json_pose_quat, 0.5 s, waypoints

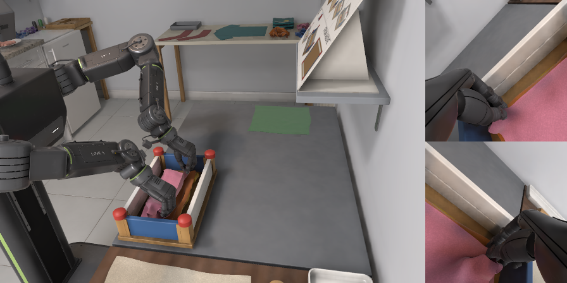R 540 -88 66, -1 0 -100, 100 -5 -1, 0, tips 13 38 105, 18 46 107, 2 40 105, -11 38 103, -23 40 91. L 543 92 70, 0 0 -100, -100 2 0, 0, tips 13 -34 105, 19 -42 106, 3 -41 106, -10 -38 103, -24 -40 91. Base. Camera 871 -741 713, -23 82 -52, 97 23 -7
{"right": {"position": [0.540, -0.088, 0.066], "rotation": [0.002, -0.724, -0.690, 0.003], "gripper": 0.000, "thumb": [0.013, 0.038, 0.105], "index": [0.018, 0.046, 0.107], "middle": [0.002, 0.040, 0.105], "ring": [-0.011, 0.038, 0.103], "little": [-0.023, 0.040, 0.091]}, "left": {"position": [0.543, 0.092, 0.070], "rotation": [0.000, 0.700, -0.714, 0.001], "gripper": 0.000, "thumb": [0.013, -0.034, 0.105], "index": [0.019, -0.042, 0.106], "middle": [0.003, -0.041, 0.106], "ring": [-0.010, -0.038, 0.103], "little": [-0.024, -0.040, 0.091]}, "base": [0.000, 0.000, 0.000]}

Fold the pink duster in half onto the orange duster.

{"right": {"position": [0.524, -0.088, 0.086], "rotation": [-0.001, -0.718, -0.696, -0.002], "thumb": [0.017, 0.067, 0.088], "index": [0.016, 0.024, 0.097], "middle": [0.004, 0.032, 0.100], "ring": [-0.011, 0.039, 0.102], "little": [-0.023, 0.039, 0.091]}, "left": {"position": [0.525, 0.092, 0.089], "rotation": [0.001, 0.705, -0.709, -0.004], "thumb": [0.017, -0.066, 0.088], "index": [0.015, -0.023, 0.097], "middle": [0.004, -0.031, 0.101], "little": [-0.023, -0.040, 0.091]}}
